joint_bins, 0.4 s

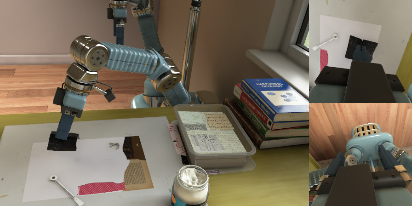R joints -46 23 20 64 -17 112 62, 307 57 881, 0 0 -100, 0 -100 0, 94. L joints 36 23 18 39 -25 87 -32, 516 592 806, 34 16 -93, 1 -99 -17, 2. Torso joints 185. Camera 459 1265 1295, -23 -83 -51, -97 22 8

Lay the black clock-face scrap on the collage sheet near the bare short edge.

128 128 128 128 128 128 128 255 123 149 125 113 124 121 130 10 128
